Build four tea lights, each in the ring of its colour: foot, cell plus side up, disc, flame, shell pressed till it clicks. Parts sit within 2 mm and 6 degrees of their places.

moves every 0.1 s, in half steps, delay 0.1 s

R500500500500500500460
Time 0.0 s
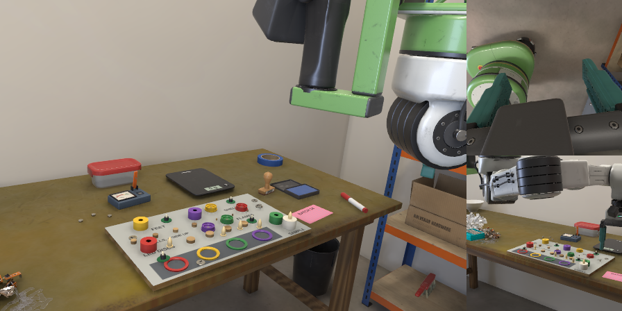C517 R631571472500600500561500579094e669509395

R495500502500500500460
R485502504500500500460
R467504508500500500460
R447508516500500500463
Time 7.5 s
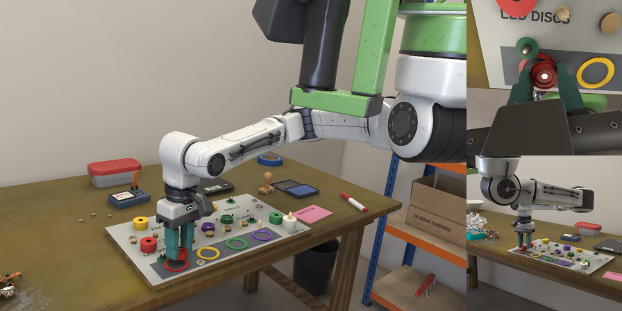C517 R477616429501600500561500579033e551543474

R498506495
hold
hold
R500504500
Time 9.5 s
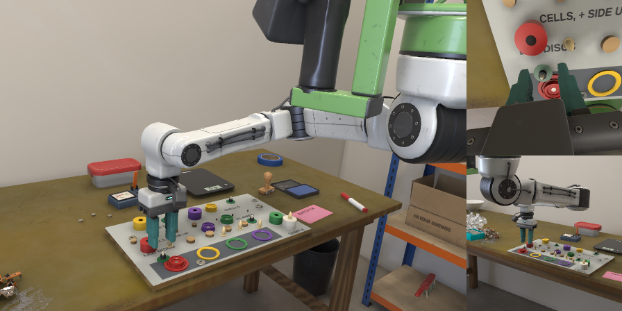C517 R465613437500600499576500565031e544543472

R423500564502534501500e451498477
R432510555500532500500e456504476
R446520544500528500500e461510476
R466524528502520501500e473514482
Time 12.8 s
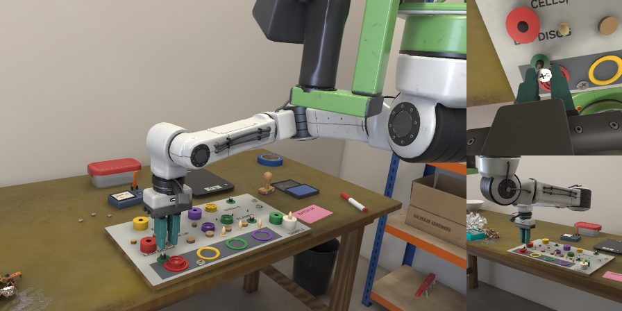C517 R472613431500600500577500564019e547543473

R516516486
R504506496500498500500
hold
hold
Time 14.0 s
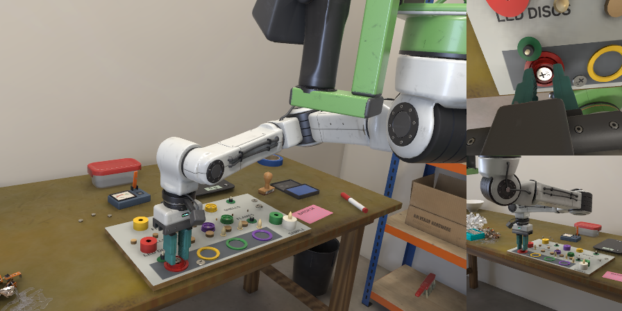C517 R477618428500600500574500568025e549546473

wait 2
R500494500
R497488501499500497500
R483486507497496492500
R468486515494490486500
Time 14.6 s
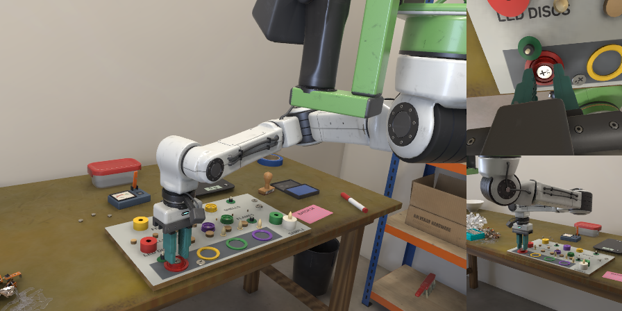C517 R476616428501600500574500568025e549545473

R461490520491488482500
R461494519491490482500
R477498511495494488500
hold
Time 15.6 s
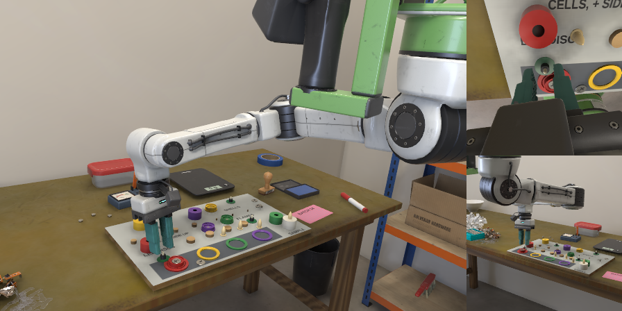C517 R468615432515599494567494574025e537542469

R500500500
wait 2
R504514497e500500500
R505524498
R505520498502500501500
R503510499
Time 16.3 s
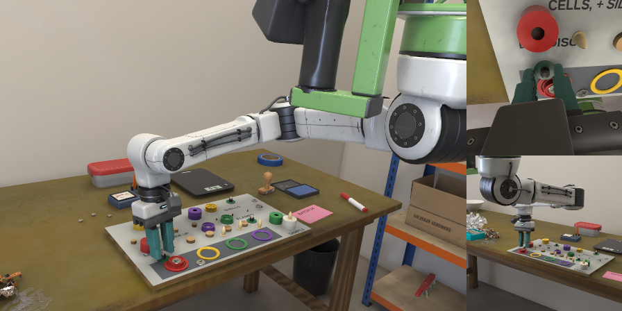C517 R468618432515599494567494574025e537543469

R500504500
hold
hold
R501500498500498500484
hold
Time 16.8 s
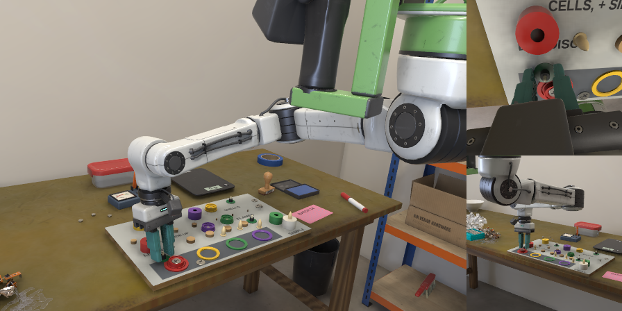C517 R469619432514599495567494574025e538544469

R500498500500500500500
hold
hold
hold
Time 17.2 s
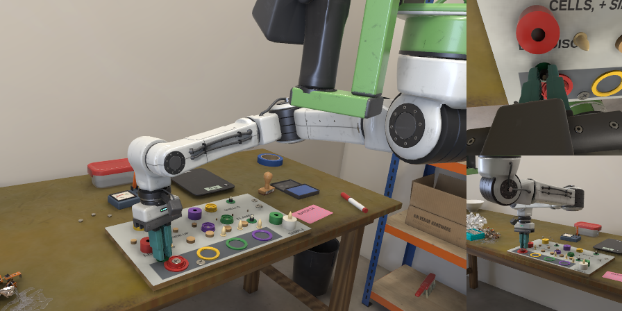C517 R469619432514599495567494574011e538544469

R500498500500500500497
R500490500
R503482499
R517480493503500508500
R530482486505500516500
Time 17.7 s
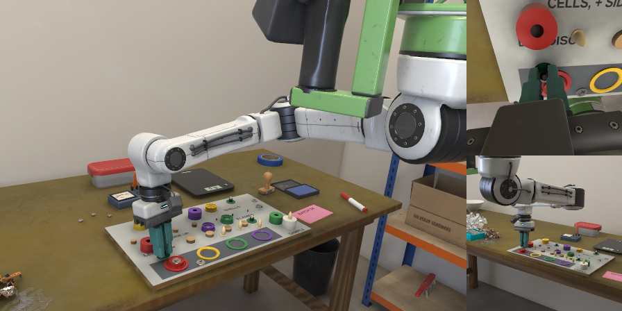C517 R469616432514599495567494574011e538543469

R536492482506500519500
R534502481507500517500
R522502487504500511500
R509500496
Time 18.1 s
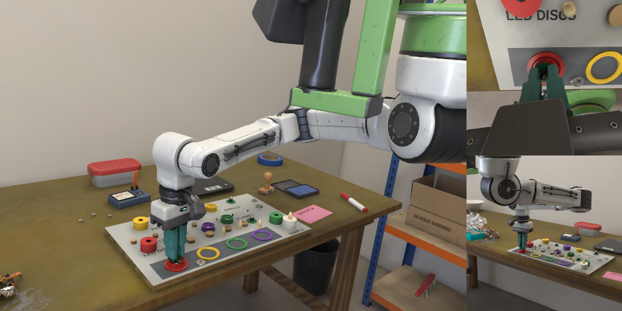C517 R476615428501600500567499574011e547544473

hold
hold
R500502500
R501506498
R501508498
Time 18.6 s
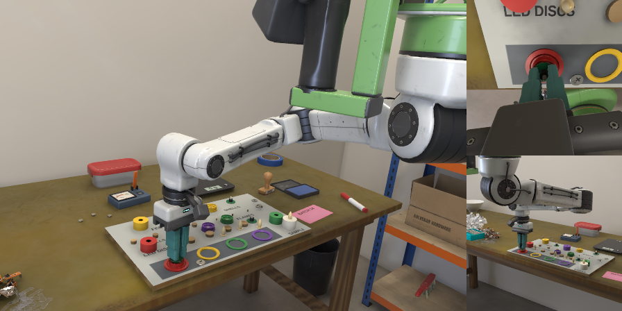C517 R477616428500600500567500574011e549545473

R500506500500500500506e498498499
Re497492501
hold
hold
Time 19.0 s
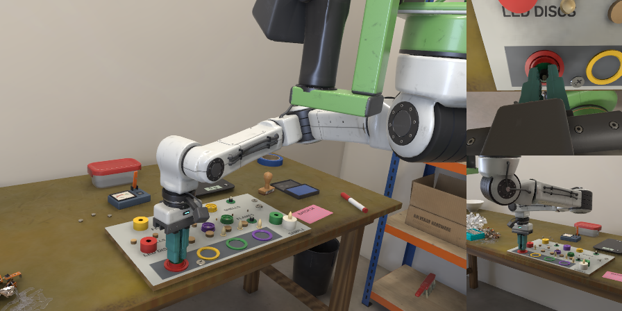C517 R477617428500600500567500574016e549544473

hold
R500488500
R501476503500500500506
R495470515500502500500
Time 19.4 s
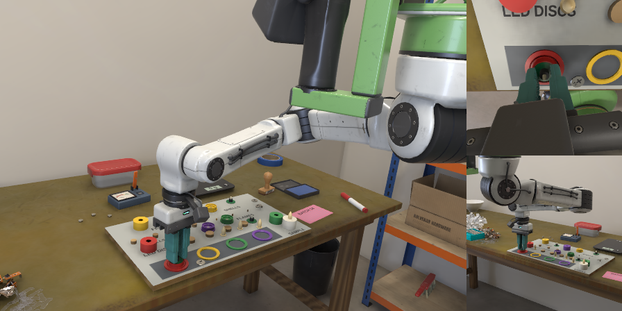C517 R477616428500600500567500574017e548544473

R487474534500506500500
R477488562500508500500
R470502581500510500500
R474510570500510500500
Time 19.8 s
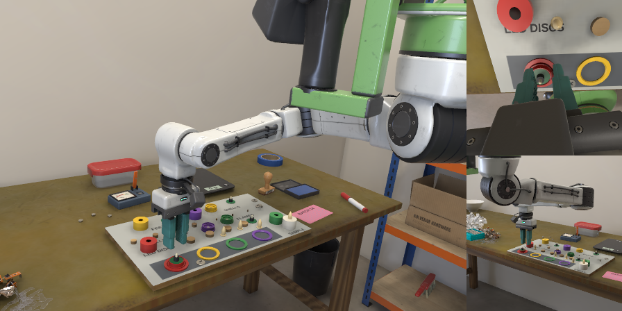C517 R474611435500600500570500572023e550541474

R483510547500506500500e500498500
R493506523
R499502506502502501500
R500500500
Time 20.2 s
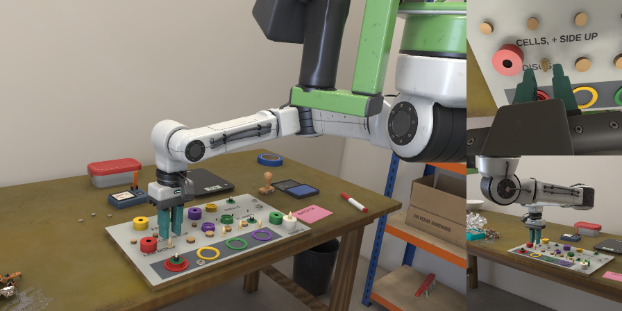C517 R470613446500600500573500568023e550541474

hold
R500500500
R501510498
R501522498
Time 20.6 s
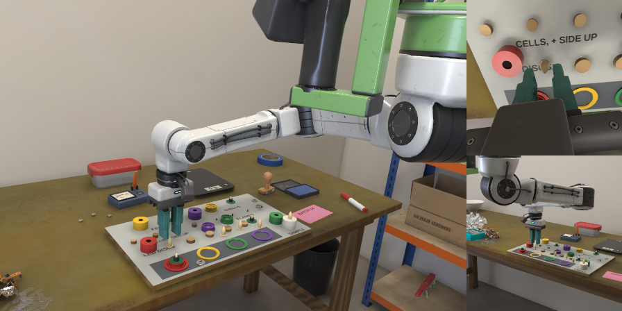C517 R470614446500600500574500568023e550541474

R500528500
R500526500
R500516500
R500508500
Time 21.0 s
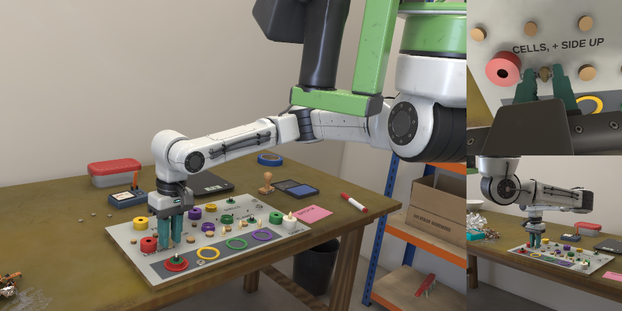C517 R470619446500600500574500568023e550544473

R500504500
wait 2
R501500498500500500485
hold
R500498500
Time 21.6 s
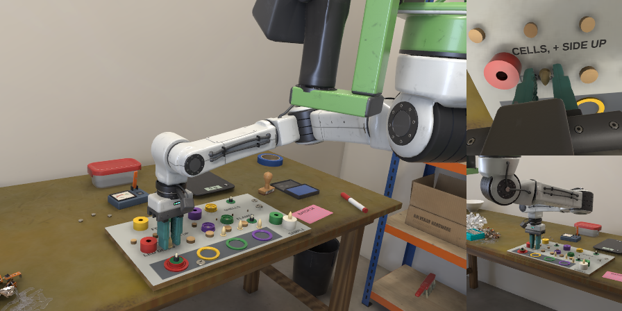C517 R470620446500600500574500568023e550545473

hold
hold
hold
R501496498
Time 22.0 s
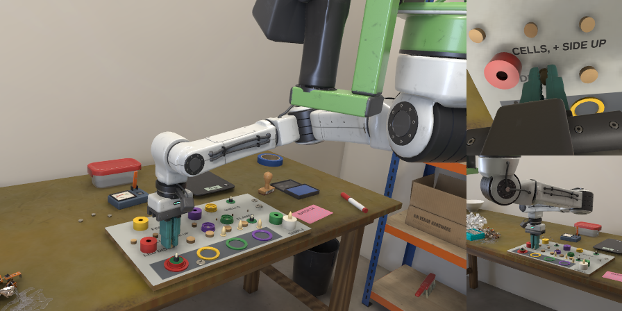C517 R470620446500600500574500568010e550545473

R503488495500500500497
R507474481
R514460463e502478505
R520460443e498480504
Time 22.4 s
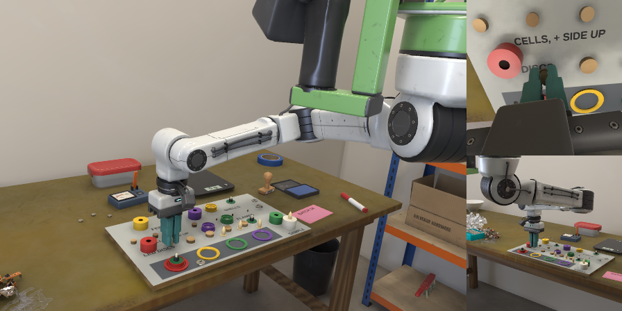C517 R471616443500600500574500568010e550544473

R526472430e497492501
R524488434e492498498
R517500453
R509504473
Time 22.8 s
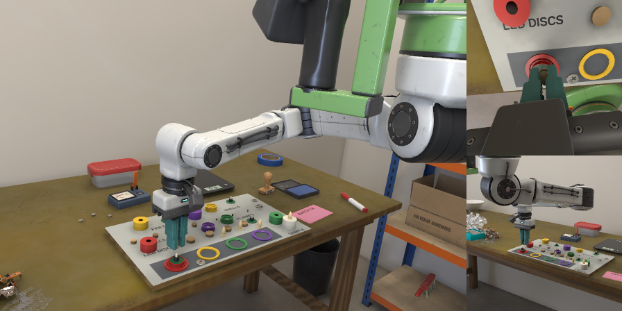C517 R476611430500600501574500568010e549541474

hold
hold
hold
R500506500
R500514500
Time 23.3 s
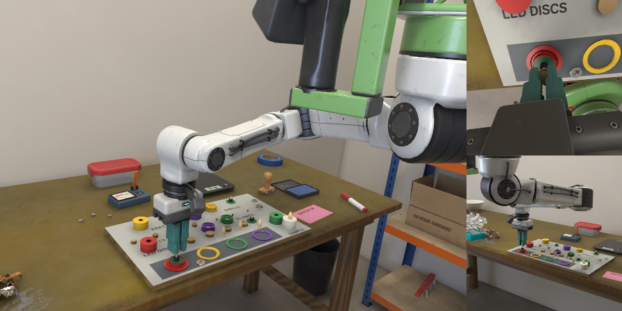C517 R477612428500600500574500568010e549542473

R500520500
R500522500
R500518500
R503510499
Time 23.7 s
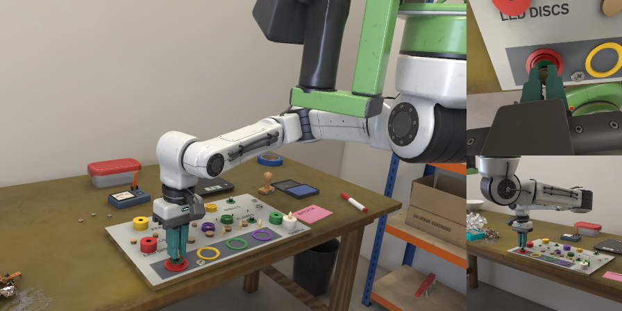C517 R476615428500600500574500568010e549544473

R503504499
R503500499498500499506
hold
R500500500
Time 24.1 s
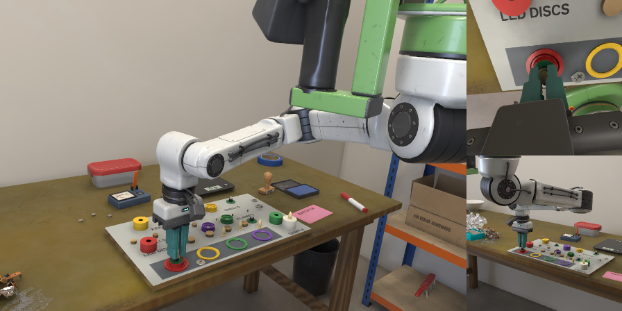C517 R476615428500600500574500568010e549544473

hold
hold
hold
R500496500
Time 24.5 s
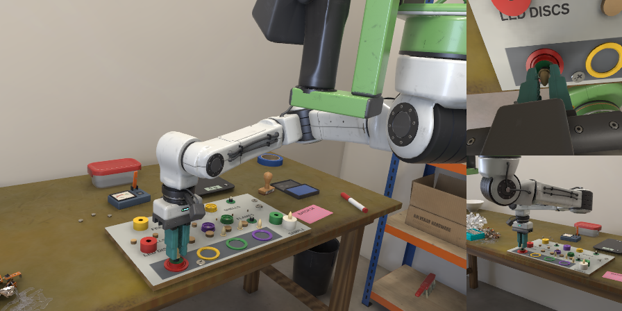C517 R476615428500600500574500568016e549544473

R500484500
R499472502500500500535
R492466507
R478468516
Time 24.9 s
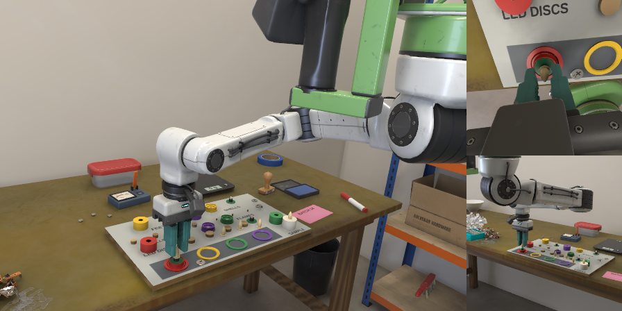C517 R476612428500600500574500568025e549543473

R461480529e479478496
R447496543e471484492
R440512548
R442524544
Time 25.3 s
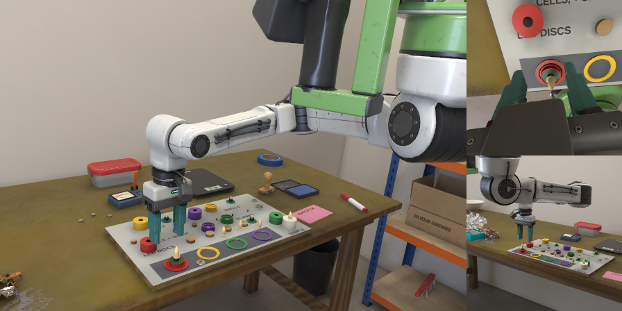C517 R469608434500600500574500568051e545539473

R455530536
R470530523502500501500
R487518509
R496506503
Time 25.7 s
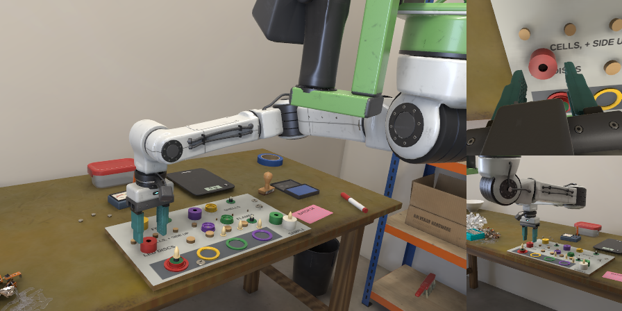C517 R459614442500600500574500568051e539542470

hold
hold
R501516498
R501530498
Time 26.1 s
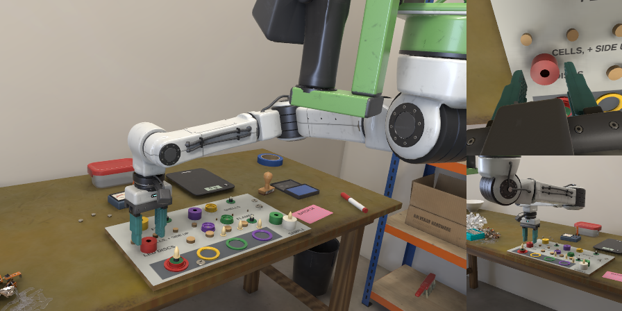C517 R458615442500600500574500568051e539543469

R501526498e499508497
R500512500
hold
hold
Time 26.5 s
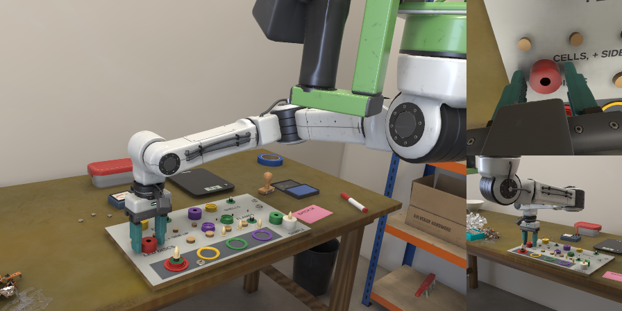C517 R458619442500600500574500568051e538545469

R502500501500500500476
hold
hold
hold
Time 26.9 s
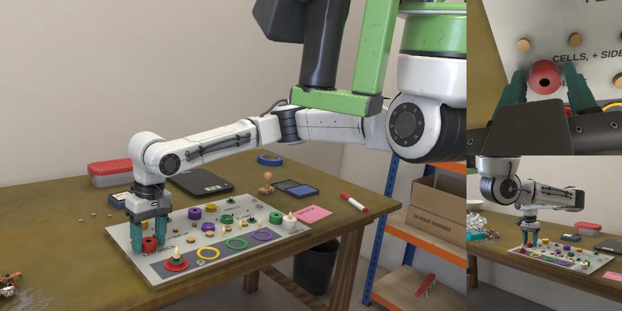C517 R458620442500600500574500568051e539545469

hold
hold
R501494498
R504466497
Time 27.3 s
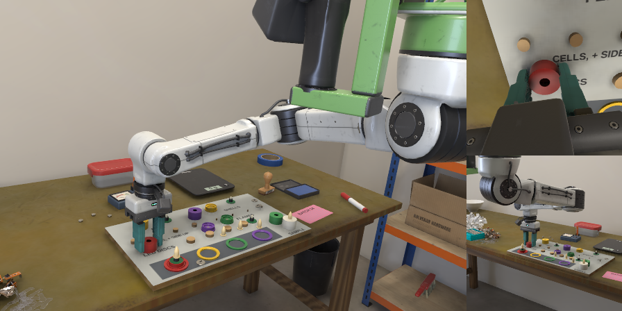C517 R458620442500600500574500568038e539545469

R508434493
R527420478e519458516
R548426462e529458519
R566454450e534476517
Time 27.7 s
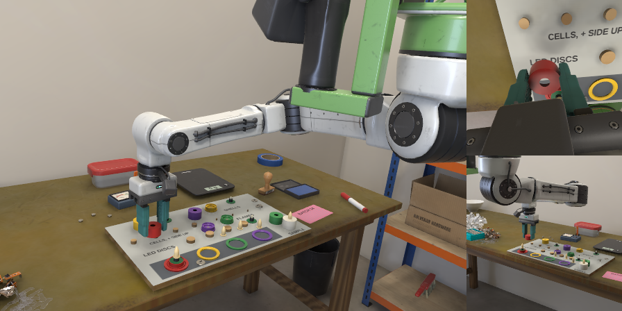C517 R462606439500600500574500568038e541539471

R570488446e534500513
R556518456e526516506
R535534471e514520503
R516540486
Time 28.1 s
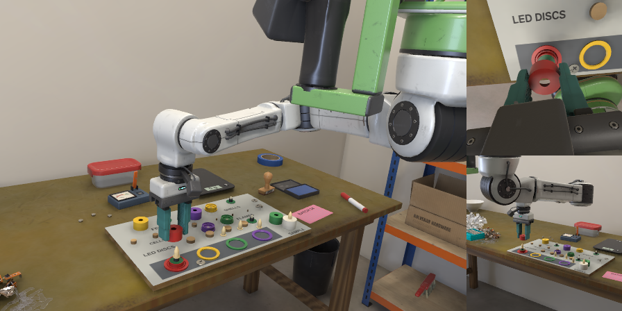C517 R475605429500600500574500568038e548537474

R506536496
R501520498
hold
R500500500
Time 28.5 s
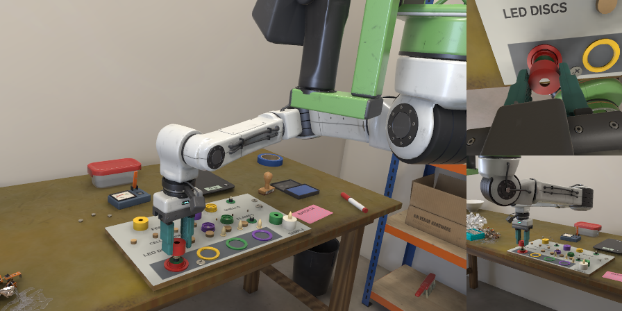C517 R476611428500600500574500568038e549542474

hold
R500502500
R500514500
R500524500
R500526500
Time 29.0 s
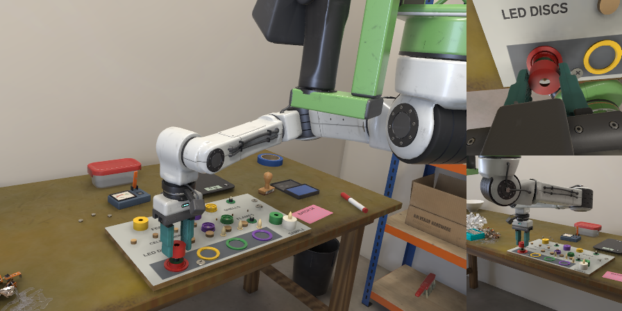C517 R477613428500600500574500568038e549543473

R502522501
R502520501
R500520500
R498522499
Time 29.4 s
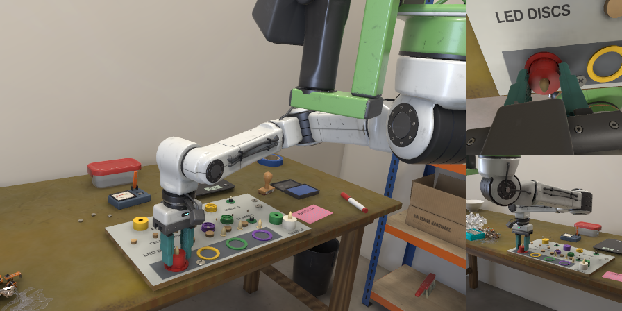C517 R477618428500600500574500568038e549546473

R500526500
R501528498
hold
hold
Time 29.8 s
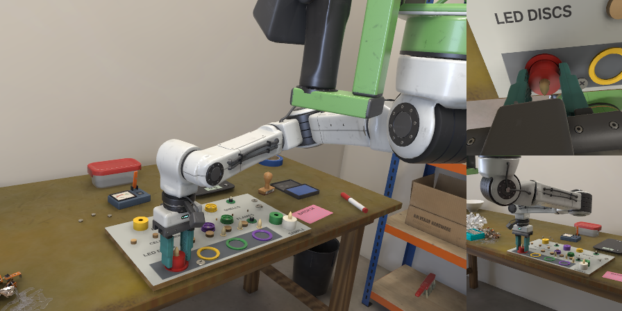C517 R476619428500600500574500568038e549547472

R501512498e500498500
R501500498498500499510
R501498498500500500506
R501498498500500500500
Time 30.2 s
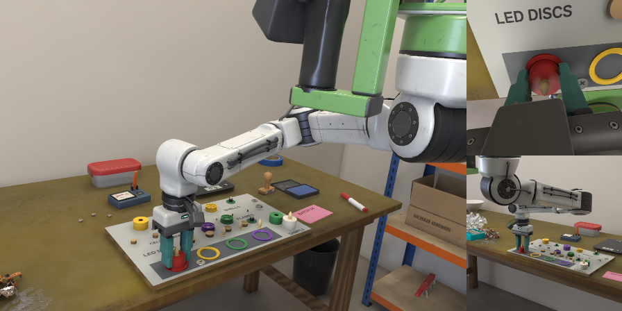C517 R476619428500600500574500568038e549546473

hold
R500494500
R500476500
R501456503
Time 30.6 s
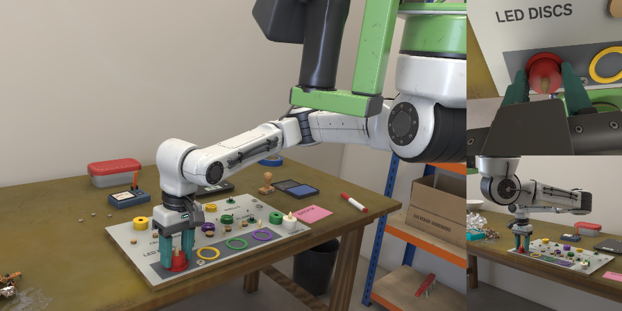C517 R477618428500600500574500568044e549546473

R504448513500502500500
R511450528500504500500
R518468549500506500500e541474516
R526488569500508500503e548480515
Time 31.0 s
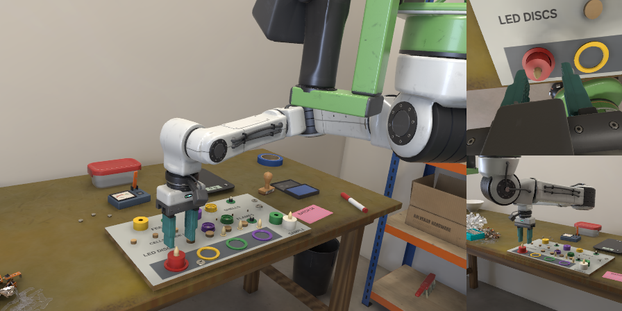C517 R478607432500600500575500566044e551541475

R530498582500510500500
R531500585500510500500
R530500587500508500500
R531506585501508498500e548490506
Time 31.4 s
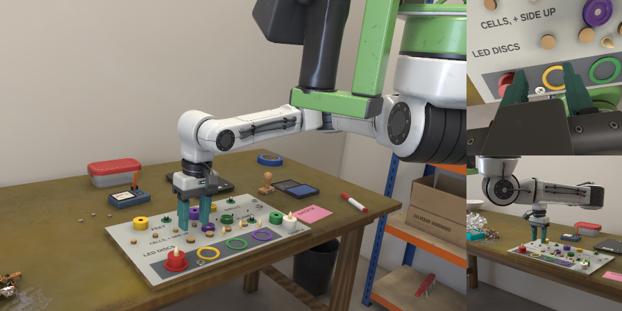C517 R484607450499600500579500561047e564538478

R530522582501510498500
R526538576500510500500
R520544557
R513536536500504500500
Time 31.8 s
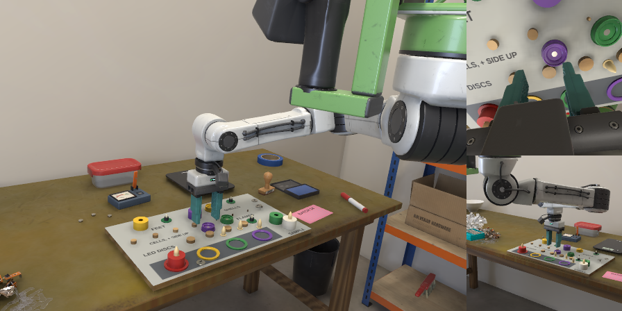C517 R490613467500600500583500555047e574539478

R505520516
R502506505
hold
hold
R500510500
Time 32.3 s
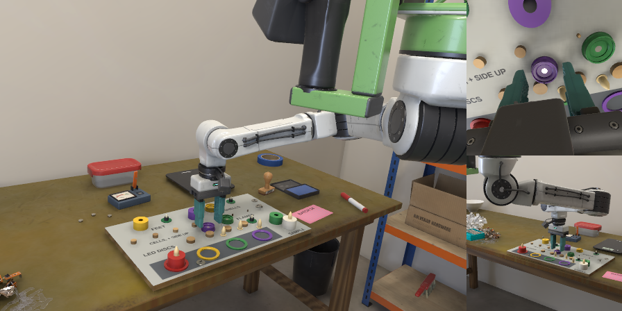C517 R491617470500600500584500554047e576542478

R500518500
R501516498
R500508500
hold
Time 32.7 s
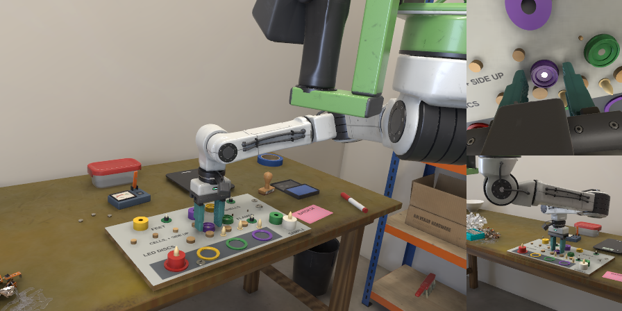C517 R492619470500600500584500554047e576544478

hold
R501498498500500500483
hold
hold
